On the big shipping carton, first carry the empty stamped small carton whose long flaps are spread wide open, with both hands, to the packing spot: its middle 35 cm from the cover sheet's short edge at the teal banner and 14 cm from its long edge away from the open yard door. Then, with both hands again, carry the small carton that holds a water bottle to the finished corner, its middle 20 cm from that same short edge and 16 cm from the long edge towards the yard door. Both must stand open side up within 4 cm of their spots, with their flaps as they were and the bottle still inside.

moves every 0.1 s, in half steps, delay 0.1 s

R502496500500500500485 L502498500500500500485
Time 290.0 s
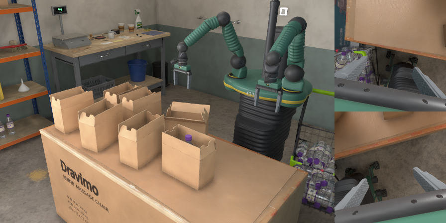C524 R525681759500600500428500569110e590570768 L632666630500600500428500569110e678567686

R501496490 L492498505
R496494472500498500474 L477500512500498502471
R489490445498494502500 L452502520498494502500
R481486418494488503484 L427504530494490503484
R475482395492484505500 L404504538492484503500
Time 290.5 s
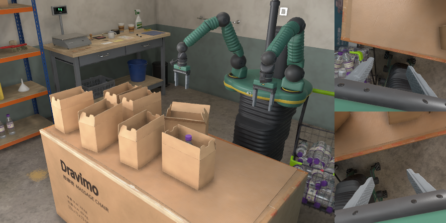C524 R524680751499600499426500567074e589570766 L625666633499600499426500567074e676567686

R472476381490480505483 L392504545490478505483
R473474373487476507500 L385504548489476507500
R471472371487474509500 L385504548487474509500
R480476404489480507500 L415502537489480507500
R492486455494490503500 L460500519e482508494
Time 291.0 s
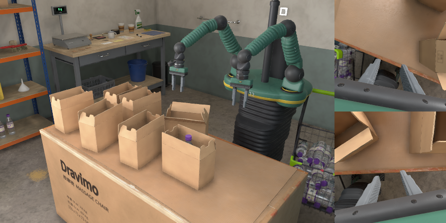C524 R516675719495599490414501551050e584574759 L596668645496599489414503551049e664571687

R501494490 Le503502484
R500492478496494502488 L485496507498494504488
R486482429492484505500 L440500523494484505500
R474480385489478507500 L398506539489478507500
R469486369489476507500 L382512546489476507500
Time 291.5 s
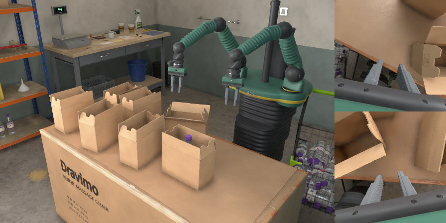C524 R513672707494598484409501542038e581576756 L585668649494599484409502542037e659573686

R471494375490478505500 L386512546489478507500
R476500385490482505500 L400512544491482507500e425558510
R482504406492486505500 L421512535494488505500e438556499
R490506433 L446510523496492504500e455546490
R495504459 L469504513e473530490
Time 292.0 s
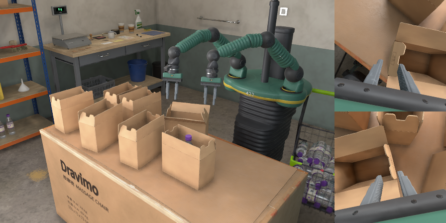C524 R506672678494597476404501527038e571590743 L558672660494597476404501527037e640587689

R500500482498500502500 L490500505
hold
R504496502 L504496500
hold
hold
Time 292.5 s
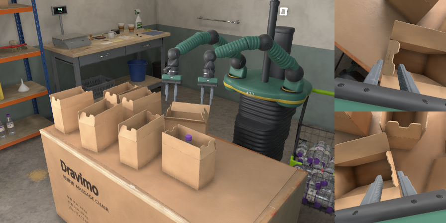C524 R505673674493597475404500526038e570593740 L556673661494597475403500526037e637590687

hold
R504494500 L504496500
L506494501
R506494501
hold
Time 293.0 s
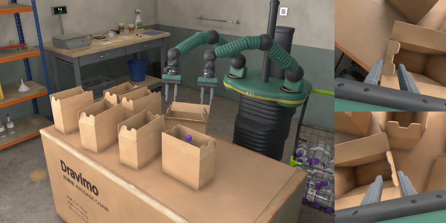C524 R505673674493597475404500526038e570593740 L556673661493597475403500526037e637590687

hold
hold
R496508498500498500500 L498510498
R491524493 L493526493
R489550485 L493550485500498500500
R490568481 L500566478
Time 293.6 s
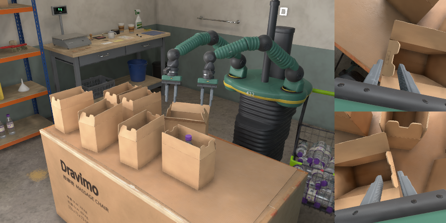C524 R505674674494597475403500526038e569595740 L555674661494597475403500526037e635591687

R490574481 L512572475
R489568483 L520568476
R493556485 L520558480
R497546488500500502495 L514548483500500502495
R499534492 L507534489
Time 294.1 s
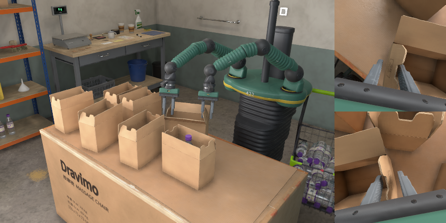C524 R501693669494597475403501525038e564606735 L557693654494597475403500525037e633596684

R501522494500500502495 L503522494500500500495
R502508498500500502495 L502510498
R502500500500500500495 L502500500500502502495
R504496500500500500494
L504496500500500500495
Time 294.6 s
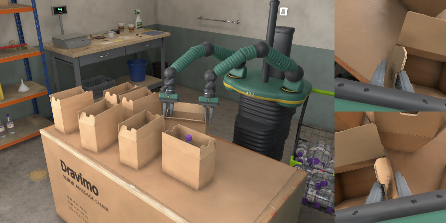C524 R500699668493597475403500525026e563610733 L557699653493597475403500525022e631598683

R504496500500500500495
L502496500500500500495
R502496500500500500495
L502496500500500500496
R504496500500500502497
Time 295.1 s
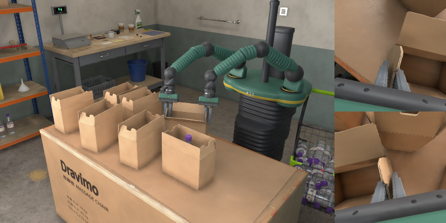C524 R500699668494597475403500525012e562610733 L557699653493597475403500526012e632598683

L504498500500500500497
R504496500500500500497
hold
R502496502
hold
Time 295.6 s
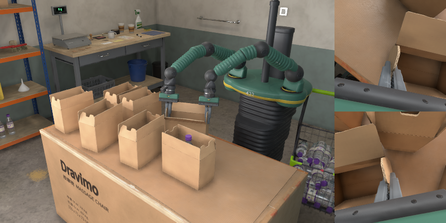C524 R500699668493597475403500525003e563610733 L557699653494597475403500525003e631599683

R502496502500500500497
hold
hold
R504482500500500500505 L504484498
R506466499 L506468497
R515450493 L515452491
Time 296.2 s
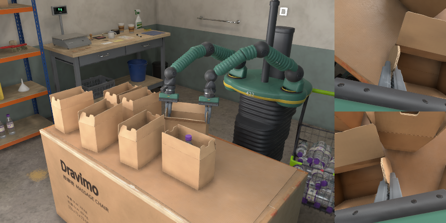C524 R500699668494597475403500526003e563609733 L557699653494597475403500526003e632598683

R525446488500502500500 L525448484
R531460485 L530462480500502500500
R529480486 L528480480
R517492491 L517492489
R506496499500500500500
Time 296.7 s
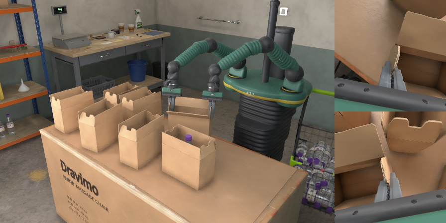C524 R505689665493597475404500527003e567603733 L562689649493597475404500527003e637592682

L502498500
R502496502
hold
R512494495 L513496493
R525494488 L523496484500502500500
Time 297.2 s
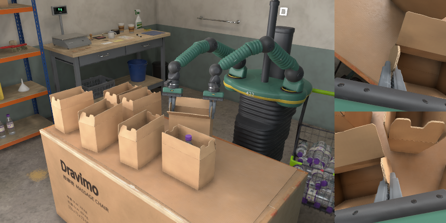C524 R506689664493597475404500527003e567603733 L562689648493597475404500527003e638591682

R544494476500502500500 L543494470
R563492463500504500500 L562492455500504500500
R580492453500504500500 L579492443500504500500e549470472
R593492448500506500500 L590494434500506500500e555472469
R599494442500506500500 L595496428500506500500e555474471
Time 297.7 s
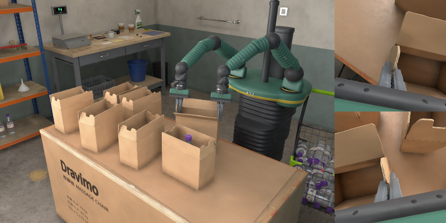C524 R518689657492597475405500530003e573598729 L574689639492597475405500530003e646585678

R601496443500506500500 L597498426500506500500e553478472
R599500442500506500500 L595502428500506498500e549484472
R597506444500506500500 L592506430500506498500e545490472
R589512447498504500500 L584512437500504500500e539496471
R576518456498504500500 L573518446500504500500e531502471
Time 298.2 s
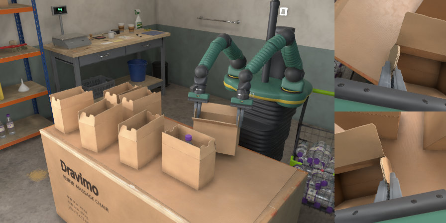C524 R543689641490597477407500536003e587595721 L598689620490597476407499536003e660579671

R559526467 L558524459
R540532479498502500500 L538532473500502498500
R521534490 L521532486
R508528497 L508528497
R502516502 L502516502
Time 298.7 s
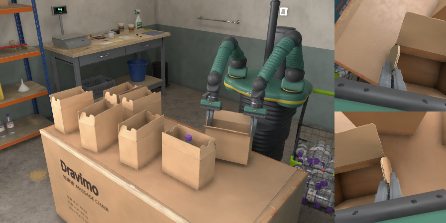C524 R557696633490597477408500539003e593599715 L611696610489597476408499539003e665580665

hold
hold
hold
R500498500
hold
R500498502500500500515 L502500500500500500515
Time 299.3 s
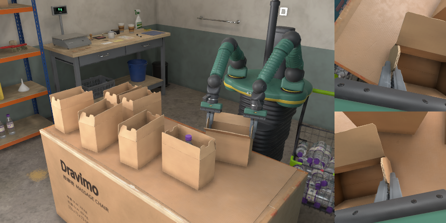C524 R557699633490597476408500539003e593599714 L611699610490596476408500539003e664581664

hold
L500498502
hold
R502474502 L500474504
R502436502 L498436502
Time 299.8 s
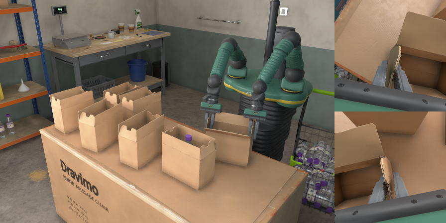C524 R557699633490597477408500539018e593600714 L611700610490596476408500539018e664581664

R506416501 L496416504
R510422501 L493422507
R512446497 L487448511
R512476495 L477478510
R510494495 L473498512
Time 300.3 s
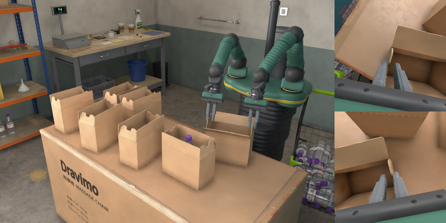C524 R559683632490597476408500539018e595594717 L610684611489596476408500539018e668576670

R508500497 L477504510
R504492502 L489494509
R501478508 L501478508500500500500
R501456514 L505456508
R503436516 L507438513
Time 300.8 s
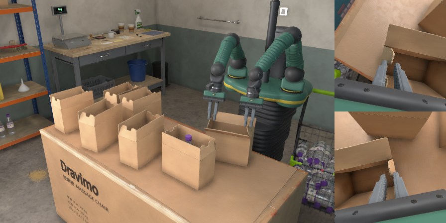C524 R560682632490597476408500539018e596593717 L606682613490597476408500539018e667576670

R496430524500508500520 L497430516500508500520
R481442536500524500500 L477438514500526500500
R461458555500538500500 L451454514500538500500
R439470577500542500500 L426466516500540500500
R432478586500536500500 L416476517500534500500
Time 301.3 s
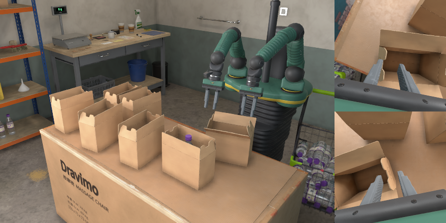C524 R557667639486597478415500552038e599585724 L601668616486596478415500553038e670573674

R438486585500526500500 L422484517500526500500
R452490568500516500500 L439490515500516500500
R466492547502508500500 L457492512500508500500
R481494529 L477494506500504500500
R493496513 L492496503
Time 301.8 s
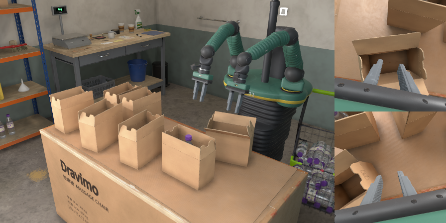C524 R542664657482596481428500569038e598578733 L584664619483597482427500569038e662579669

R500496504500500500500
hold
hold
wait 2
R502498502
L500496502
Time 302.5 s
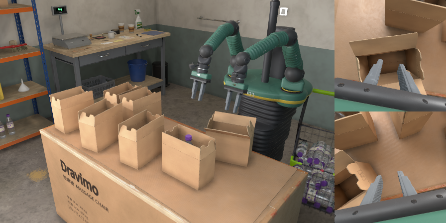C524 R541664659482597481428500569038e597578734 L583664619482597482428500569038e661579669

Le503504492
hold
hold
hold
B500499500
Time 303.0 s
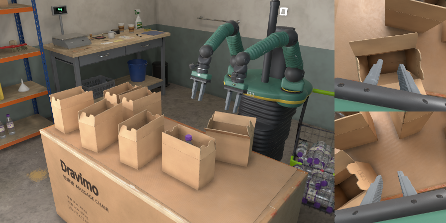C524 R541664659482597481428500569038e597578734 L582664619482597482428500569038e662580668

B500496500
B500491500
B501485500
B501480500
L495496508498500500500 B501476500
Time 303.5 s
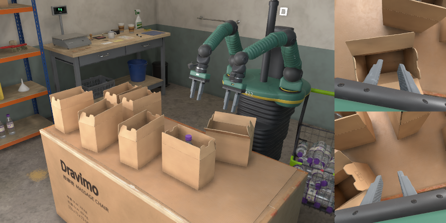C524 R539664661482597482428499569038e595578736 L580664622482597482428499569038e659580671

B501472501
B502467501
B502463500
B502459500
B502455500
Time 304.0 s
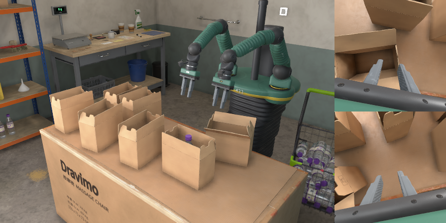C524 R525664673482597481428500569038e582578747 L566664634482597481428500569038e647579682

B502451501
B502447501
B503444500
B503441500
B503438501
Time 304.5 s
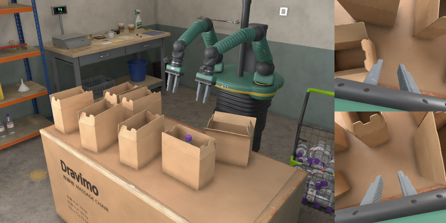C524 R503664692482597481428500569038e561578765 L545664652482597481428500569038e626579700

B503435501
B503433500
B503431500
B503430501
B504428501
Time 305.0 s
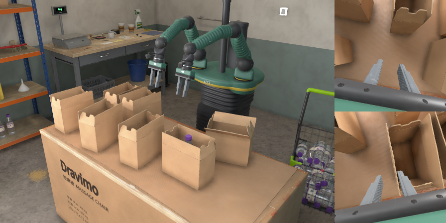C524 R476664716482597481427500569038e534578789 L517664676482597481428500569038e599579724

B504427501
B503426501
B503426500
B504426500
B504426501
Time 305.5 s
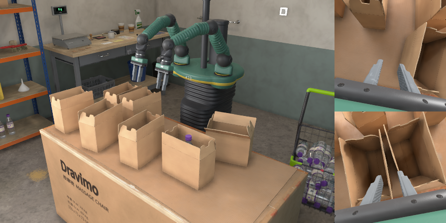C524 R445664742482597481427500569038e504578815 L487664702482597481427500569038e569579750

B503426501
B503427501
B503429500
B503431500
B503432501
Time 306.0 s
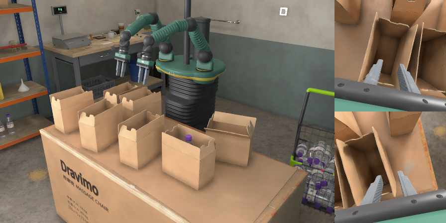C524 R415664768482597481427500568038e473578841 L456664729482597481427500569038e538579776

B503434501
B503436500
B503439500
B503442501
B503446501
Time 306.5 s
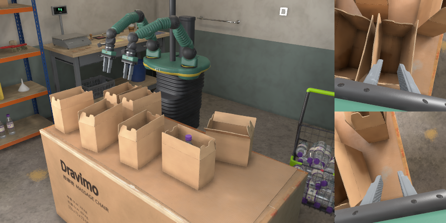C524 R388664790482597481427500568038e446578864 L430664751482597481427500568038e511579799

B503449500
B502453500
B502456501
B502460501
B501465500
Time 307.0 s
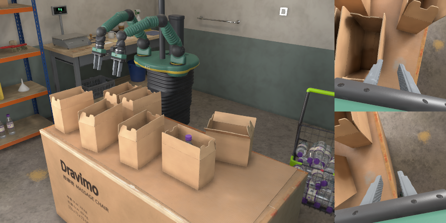C524 R370664806483597481427500568038e425578881 L411664767482597481427500568038e490579817

B501470500
R506496499 B501474500
B501478500
B501483500
B501488500
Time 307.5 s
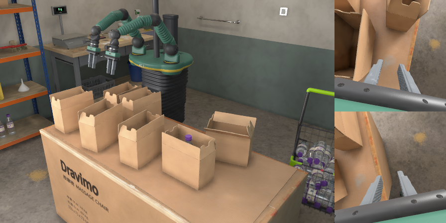C524 R357664817482597481427500568038e413578892 L398664778482597481427500568038e478579827

B500492500
hold
hold
hold
hold
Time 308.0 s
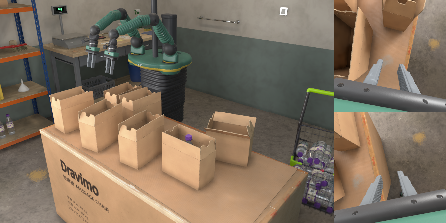C524 R355664818482597481427500568038e410578894 L397664780482597481427500568038e475579830

hold
hold
hold
B500498502
B501493506
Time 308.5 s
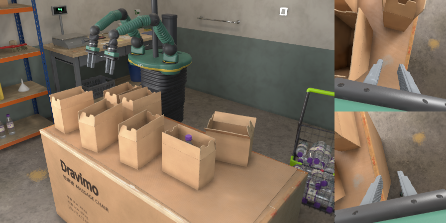C524 R355664818482597481427500568038e410578894 L397664779482597481427500568038e475579830

B502488510
B503484514
B503480517
B504475521
B505471525
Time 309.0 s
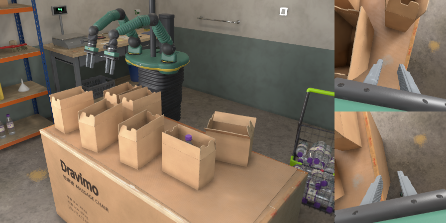C524 R353664817483597480424500565038e405578895 L397664779483597480424500565038e473579834

B506468528
B506464531
B507459535
B508456538
B509452541
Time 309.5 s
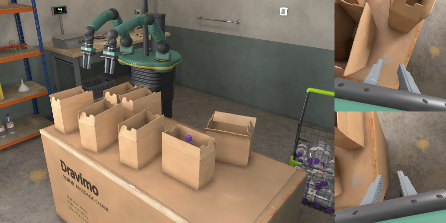C524 R348664812486597478416500555038e391578897 L396664781485597478416500555038e465579843

B509449544
B510446547
B511443549
B512440552
B512438554
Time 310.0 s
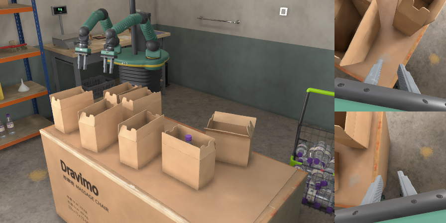C524 R342664806490597476408500539038e369578896 L394664783489597476408500539038e452579856

B513436556
B513433557
B514432559
B514430561
B515429562
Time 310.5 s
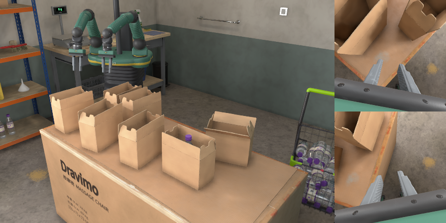C524 R335664796495597475402500518038e343578890 L391664785495597474402500518038e433579869

B515428562
B515428562
B515427563
B515427564
B515427564
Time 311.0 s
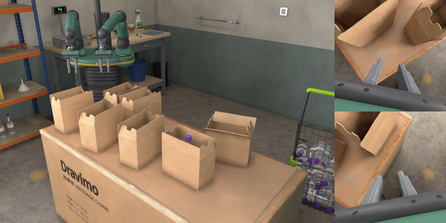C524 R331664783501597474400500494038e317578877 L388664786501597474400500494038e409579877

B515427563
B514428562
B514429561
B514430561
B514432560
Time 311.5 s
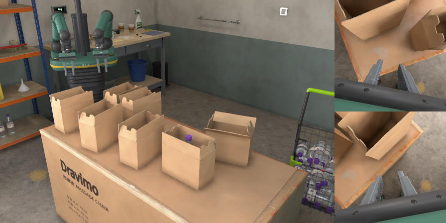C524 R330664770508597475404500471038e294578858 L384664787508597475404500471038e383579880

B514434558
B513435556
B512437554
B512440552
B511443549
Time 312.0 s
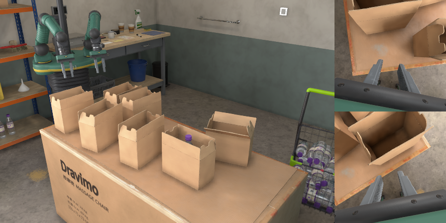C524 R332664758513597478413500451038e278578836 L381664786513597477413500451038e359579877

B510445547
B510448545
B509452542
B508456538
B507459535
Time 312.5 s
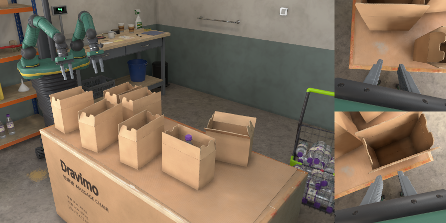C524 R335664749516597480423500436038e268578816 L379664785517597480423500437038e341579871

B507462532
B506466529
B505471526
B504475522
B503479518
